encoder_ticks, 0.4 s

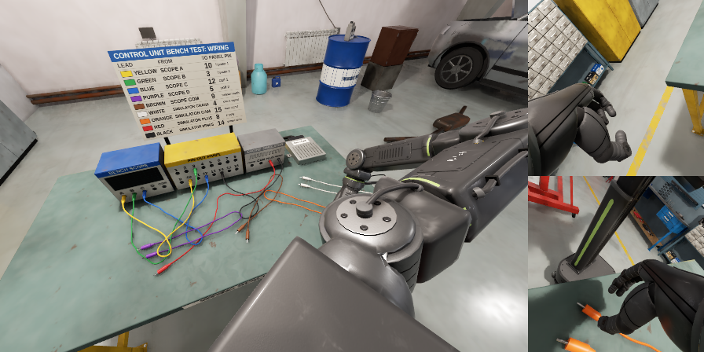R joints 67 117 -113 102 126 -70 -133, 111 -496 47, -7 -1 -100, -13 99 0, 36, tips 12 12 104, 20 58 105, 5 63 105, -8 34 55, -18 33 50. L joints 82 109 -90 125 59 -57 58, 380 489 188, 3 -5 -100, -86 -50 0, 14, tips 14 -21 91, 14 -58 92, 5 -37 62, -8 -34 56, -18 -33 50. Torso joints 732. Base. Head -50 46. Camera 102 -62 604, 45 -53 -72, -77 -64 0
2808,3376,760,3206,3485,1251,532,36,12,12,104,20,58,105,5,63,105,-8,34,55,-18,33,50,2985,3287,1024,3466,2719,1402,2704,14,14,-21,91,14,-58,92,5,-37,62,-8,-34,56,-18,-33,50,732,0,0,2048,1480,2571

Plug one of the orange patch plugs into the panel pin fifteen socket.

2814,3364,740,3167,3493,1245,497,21,13,20,104,20,50,105,5,55,105,-8,34,55,-18,33,49,2985,3287,1024,3466,2719,1402,2704,14,13,-21,91,14,-58,92,5,-37,62,-8,-34,56,-17,-33,49,732,0,0,2048,1481,2571
